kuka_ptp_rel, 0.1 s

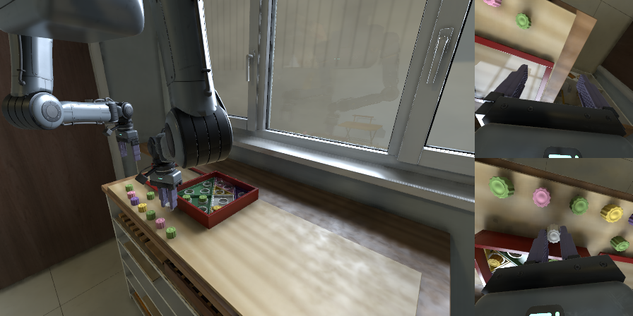R joints -6 18 -60 96 -12 -77 60, 172 -16 799, 0 0 -100, -22 97 0, 26. L joints -20 -10 27 110 -11 -88 -18, 270 360 870, 0 0 -100, 0 100 0, 94. Torso joints 607. Base. Camera -236 -567 1206, 79 51 -35, 55 -84 1

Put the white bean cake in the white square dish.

R: PTP_REL {A1 -1.64, A2 -0.22, A3 3.76, A4 2.47, A5 -1.45, A6 -1.87, A7 -1.53}
R: GRIP(22.6)
